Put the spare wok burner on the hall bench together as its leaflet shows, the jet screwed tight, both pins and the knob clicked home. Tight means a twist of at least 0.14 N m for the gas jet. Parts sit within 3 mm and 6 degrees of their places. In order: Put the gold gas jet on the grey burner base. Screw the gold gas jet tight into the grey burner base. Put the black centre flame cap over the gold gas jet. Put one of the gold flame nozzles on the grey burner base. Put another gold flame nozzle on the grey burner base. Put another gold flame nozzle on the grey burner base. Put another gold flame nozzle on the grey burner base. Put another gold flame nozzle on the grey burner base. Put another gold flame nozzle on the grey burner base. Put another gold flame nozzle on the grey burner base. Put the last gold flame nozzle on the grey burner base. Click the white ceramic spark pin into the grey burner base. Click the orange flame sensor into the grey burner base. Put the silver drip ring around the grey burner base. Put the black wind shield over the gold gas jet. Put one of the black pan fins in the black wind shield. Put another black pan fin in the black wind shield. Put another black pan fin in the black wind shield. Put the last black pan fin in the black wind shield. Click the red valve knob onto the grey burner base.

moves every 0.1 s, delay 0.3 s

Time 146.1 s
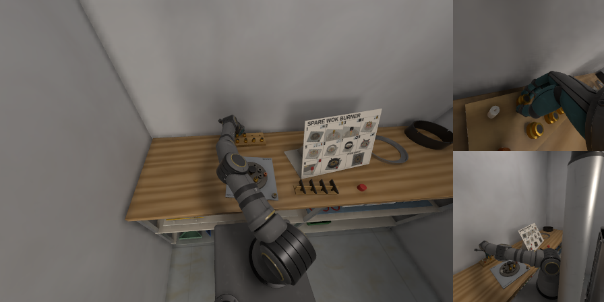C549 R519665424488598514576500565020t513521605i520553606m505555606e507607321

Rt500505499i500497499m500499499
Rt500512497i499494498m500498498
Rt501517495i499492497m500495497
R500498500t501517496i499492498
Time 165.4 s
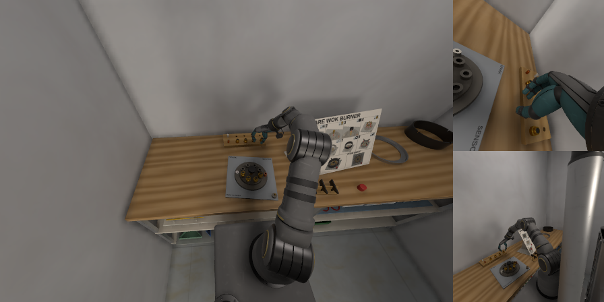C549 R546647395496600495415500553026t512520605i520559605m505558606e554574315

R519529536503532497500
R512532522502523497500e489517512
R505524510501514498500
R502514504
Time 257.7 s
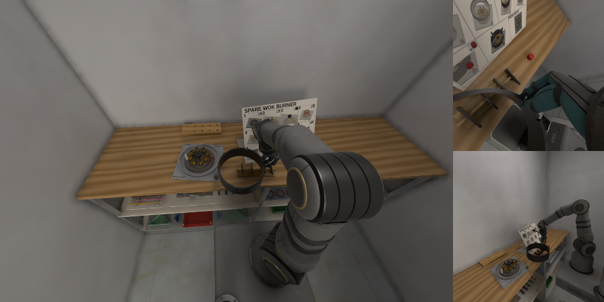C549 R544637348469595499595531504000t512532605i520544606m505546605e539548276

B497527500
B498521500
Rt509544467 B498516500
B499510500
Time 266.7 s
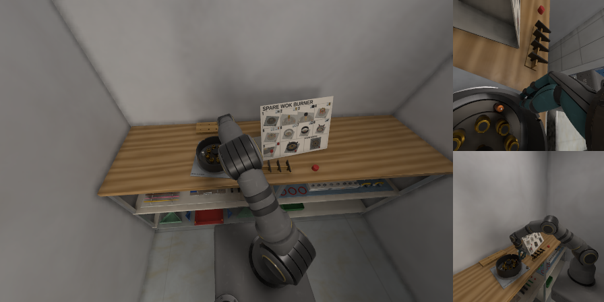C549 R511656373470595513584533456000t513532604i521544606m505546605e511570304

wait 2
R501498500501501501500
R501497499
hold
R502497499500501502500
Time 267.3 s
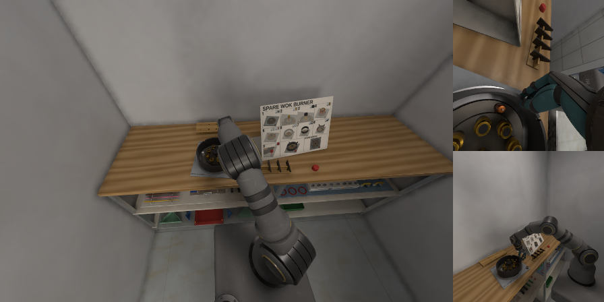C549 R511658373470594513584533456000t513532604i521544606m505546605e510571305

R502498500
R501499500
R501500500
R500499500501500501500
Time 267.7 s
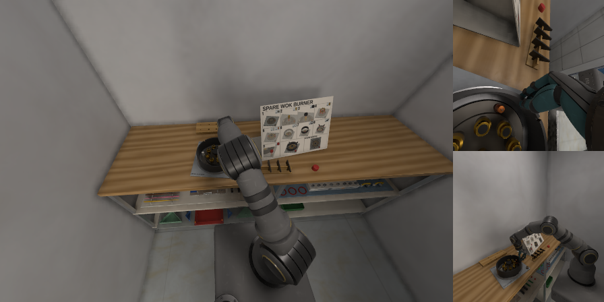C549 R511657372470595514584533456000t513532604i521544606m505546605e510571305

R501499500
hold
hold
R501500500500500500500t504526488i496488495m499488493
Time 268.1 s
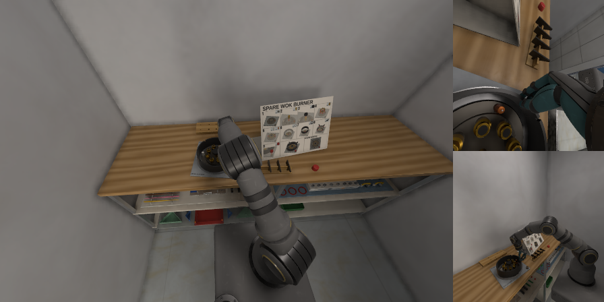C549 R511658372470594514583533455000t513532604i521544606m505546605e510571305

Rt500501500i500500501m500499500
Rt500499500i500501500m500501500
Rt500499499i500501499m500502500
Rt500499499i501505500m500503500
Rt500499499i500504500m500503500
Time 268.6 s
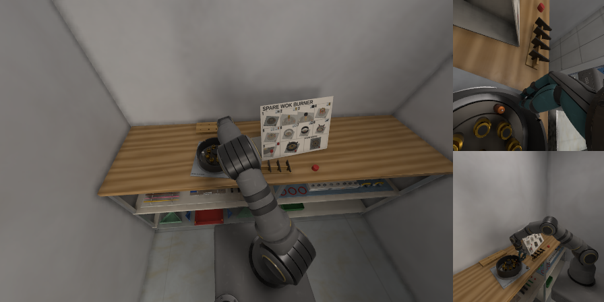C549 R511658373471595514584532455002t513531605i521545606m505546605e510571305

Rt500494500i500507498m500508501
Ri501513497m500506500
Rt500497500i500511497
Ri500505500m500501500
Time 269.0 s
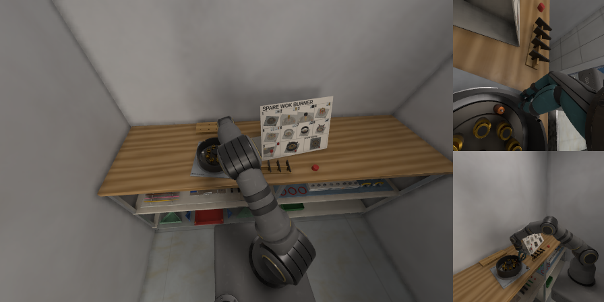C549 R511658373471595514583532455007t513529604i521546607m505549605e510571305

R501491500i499499501
R503476499
R514469494500496496500i500498500
R533473486501490490500
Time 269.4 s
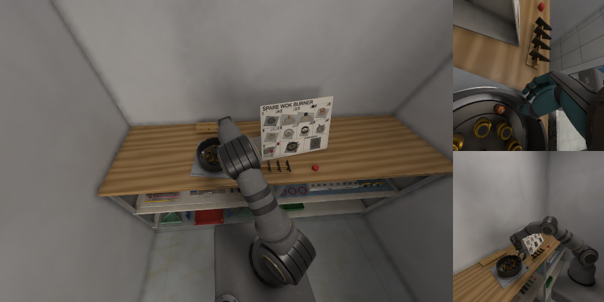C549 R511658373471595514583532455019t513524604i521557604m505554605e510571305

R551484478502483482500
R561492474504478476500
R564500472506475474500
R563506472507475474500
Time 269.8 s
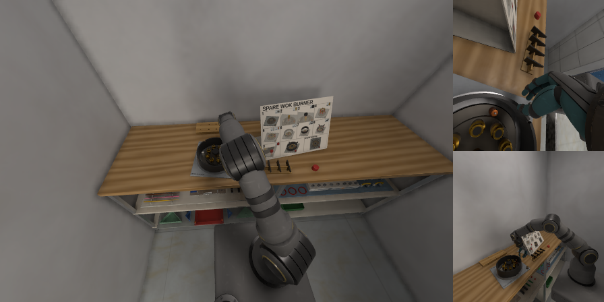C549 R515650371474596513586529459018t513524604i520554605m505554605e512567302

R553515476507478478500
R537523483505483484500
R521524490504489490500
R510517495
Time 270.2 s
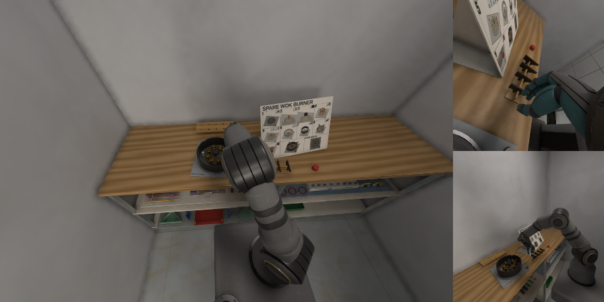C549 R536649363496599515598507483018t513524604i520554605m505554605e513559291

hold
hold
hold
hold
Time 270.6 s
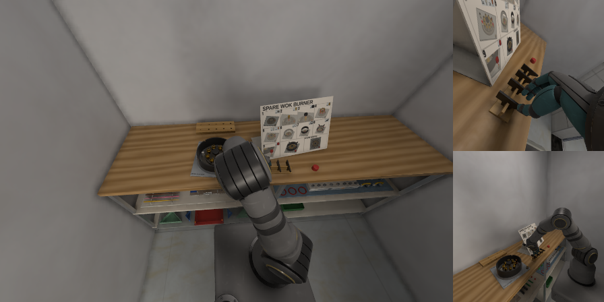C549 R546656358508598521600493498018t513524604i520554605m505554605e509560289

R500502502t500503499i499499500m500498499
R499506503500500499500t501515495i499493498m500493497
R499514503t500503500i500499500m500498500
R500521502t501514496i499494498m500494498
R501519501t499493502i500502501m500503501
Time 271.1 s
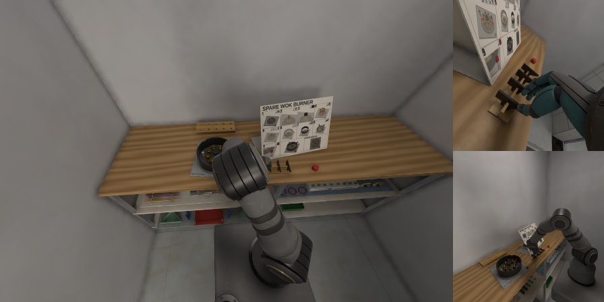C549 R546657358508597521600492498017t513525604i520554605m505554605e509560289

R501512500m500503501
Rt500490503
Rt500496501
hold
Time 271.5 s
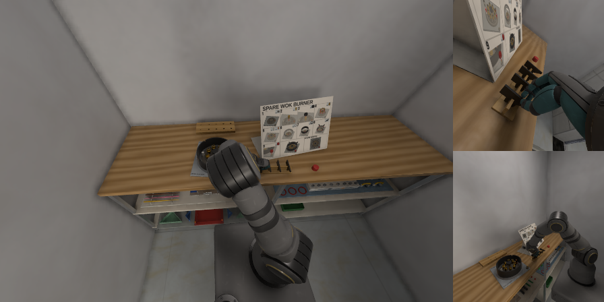C549 R546662359509597521600491498003t513534602i519550604m505550604e506564292

hold
hold
hold
hold
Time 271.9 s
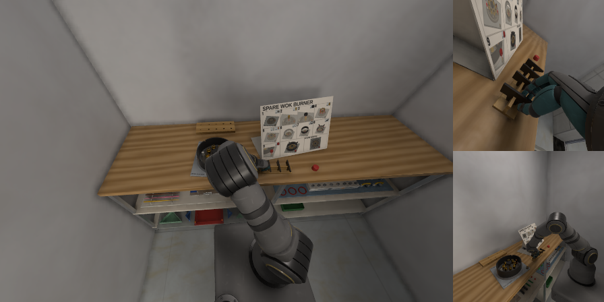C549 R545663359509597521600491498015t513526604i520552605m505553605e505565293

hold
hold
hold
hold
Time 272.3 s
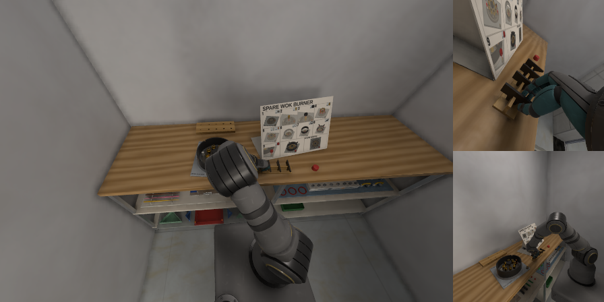C549 R545663359509597521600491498014t513526604i520552605m505553605e505565293

Rt500505500i500496500m500496500
hold
Ri500496500m500495500
Rt500504500i500495500m500495500
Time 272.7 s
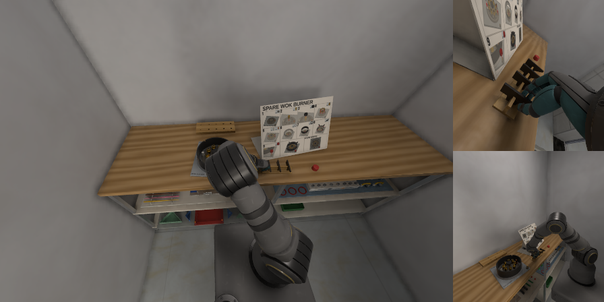C549 R545663359509597521600491498014t513526604i520552605m505553605e505565293

Rt500504500m500495500
Rt500504500i500495500m500495500
Rt500504498i500498499m500499499
Rt501512495i499495497m499496497
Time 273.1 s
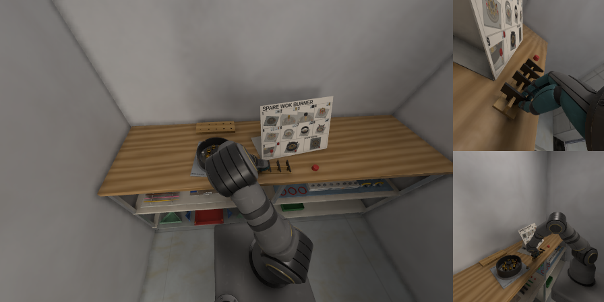C549 R545663359509597521600491498005t513531604i520548605m505548605e505565293

Rt502520491i498492496m499492495
Rt503520491i498491496m499491495
R501497500i497490496
R501492500m499490495
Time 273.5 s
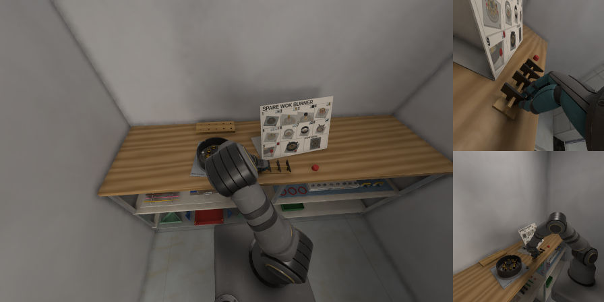C549 R545663359509597521600491498002t513532604i520546605m505546605e505565293

R501481500
R501466500
R500450500
R500438501499500500500
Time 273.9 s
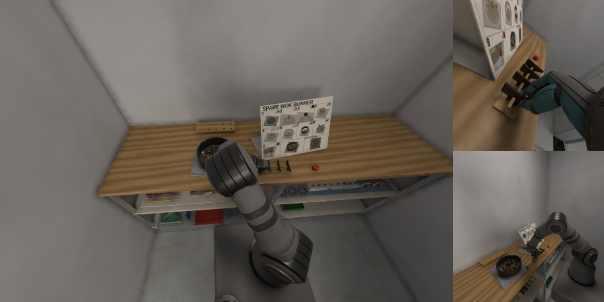C549 R545663359509597521600491498000t513534604i519546605m505546605e505564292

R499437501496498500500
R496446501490494499500
R492461501483488499500
R487478501476481499500
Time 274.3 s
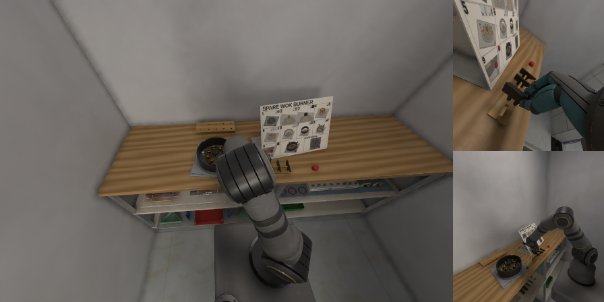C549 R545649359509597521600491499000t513533604i519546605m504545605e512557286

R484491501470477500500
R481499500467474501500t501518492i499489495m500492495
R480502499466472502500
R479504499467471504500
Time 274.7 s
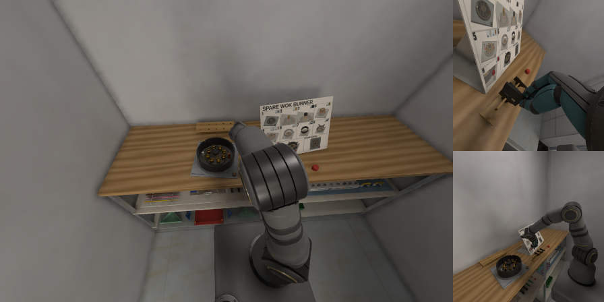C549 R543635359508599507599491511000t513533604i519546605m504545605e520552282

R479505498467471506500
R479505498468471508500
R479505498468470510500
R480505498469470512500
